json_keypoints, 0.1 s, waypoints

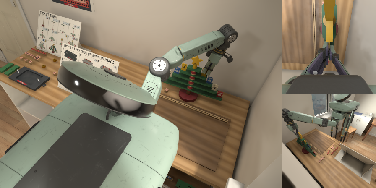R 819 -139 230, -1 17 -99, 100 5 -1, 2. Base. Camera -133 -242 986, 60 33 -73, 48 -88 0
{"arm": {"points": [820.9, -159.4, 348.0, 808.3, -139.2, 229.9, 830.1, -138.3, 229.8]}, "base": [0.0, 0.0, 0.000]}

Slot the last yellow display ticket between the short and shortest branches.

{"arm": {"points": [821.2, -160.2, 346.6, 809.5, -140.1, 228.4, 830.0, -139.3, 228.3]}, "base": [0.1, 0.0, 0.000]}
